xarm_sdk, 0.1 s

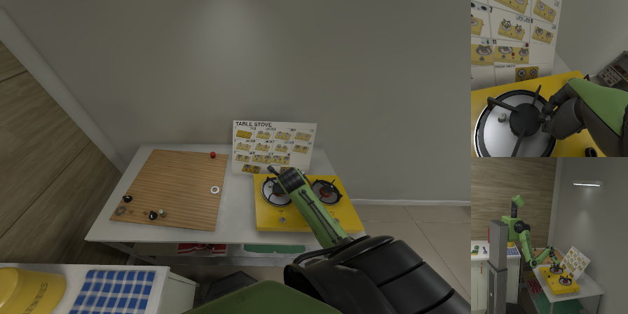R 391 -351 962, 6 11 -99, 29 -95 -9, 0, tips 15 39 124, 28 51 125, 4 55 124, -10 38 59. Base. Head -18 48. Camera 125 -24 1585, 64 -21 -74, -31 -95 0
arm.set_servo_cartesian([390.6, -351.3, 962.3, -174.8, -4.9, 16.3])
arm.set_gripper_position(0)
arm.move_thumb(15.1, 39.0, 124.0)
arm.move_index(28.0, 51.1, 125.2)
arm.move_middle(4.1, 54.6, 123.9)
arm.move_ring(-9.9, 38.0, 58.5)
base.move(0.0, 0.0, 0.0)
head.move(-18.1, 48.0)

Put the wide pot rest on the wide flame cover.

arm.set_servo_cartesian([391.3, -350.9, 962.0, -174.8, -5.0, 16.3])
arm.move_thumb(15.0, 37.7, 124.1)
arm.move_index(28.0, 53.2, 125.3)
arm.move_middle(4.0, 55.6, 123.9)
arm.move_ring(-9.9, 38.1, 58.7)
